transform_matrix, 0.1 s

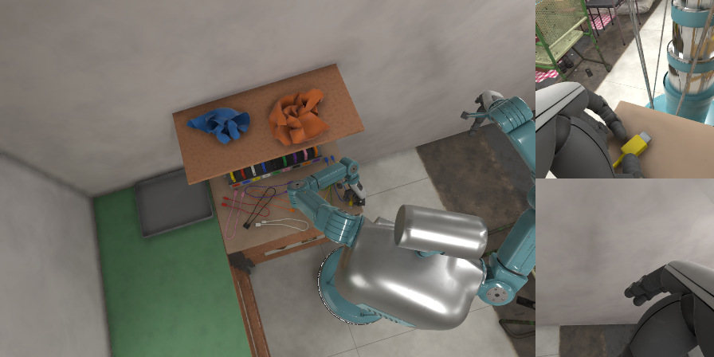R 472 -23 654, 0 0 -100, 100 0 0, 96, tips 15 -12 123, 21 106 124, 4 106 125. L 279 216 0, -41 18 -90, 4 98 18, 11, tips 18 -30 106, 19 -65 108, 7 -45 63. Base. Camera -225 274 1653, 27 21 -94, 39 -92 -9
right matrix: -0.001 1.000 -0.003 0.472 1.000 0.001 -0.002 -0.023 -0.002 -0.003 -1.000 0.654; gripper: 0.096; thumb: 0.015 -0.012 0.123; index: 0.021 0.106 0.124; middle: 0.004 0.106 0.125
left matrix: -0.913 0.038 -0.406 0.279 -0.038 0.984 0.177 0.216 0.406 0.177 -0.896 0.000; gripper: 0.011; thumb: 0.018 -0.030 0.106; index: 0.019 -0.065 0.108; middle: 0.007 -0.045 0.063
base: 0.000 0.000 0.000

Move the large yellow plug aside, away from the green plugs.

left matrix: -0.913 0.038 -0.406 0.284 -0.038 0.983 0.177 0.213 0.406 0.177 -0.896 0.010; index: 0.019 -0.067 0.109
